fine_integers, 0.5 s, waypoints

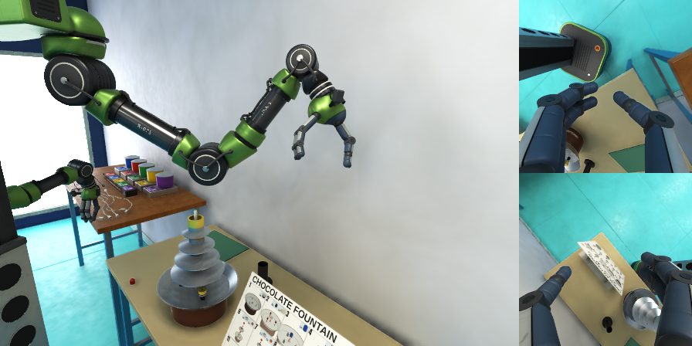R 138 -827 668, -52 -4 -85, -38 91 19, 97, tips 0 -58 146, 12 56 147, -12 56 147. L 405 192 240, -23 -10 -97, 93 28 -25, 21, tips 0 20 145, 12 -19 146, -12 -18 146. Base. Camera -513 -872 810, 92 28 -28, 29 -96 2
13813,-82691,66828,5785,-25313,-1038,9685,0,-5764,14571,1152,5642,14691,-1151,5621,14657,40482,19207,23955,-17804,-24089,3356,2088,0,1950,14526,1152,-1873,14624,-1152,-1823,14601,0,0,0

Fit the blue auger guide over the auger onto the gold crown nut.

13803,-82473,66950,5783,-25320,-1029,9691,0,-5862,14561,1151,5695,14693,-1152,5714,14686,40469,19343,23930,-17803,-24084,3350,2109,0,1957,14522,1152,-1862,14630,-1151,-1778,14598,-411,-4071,1
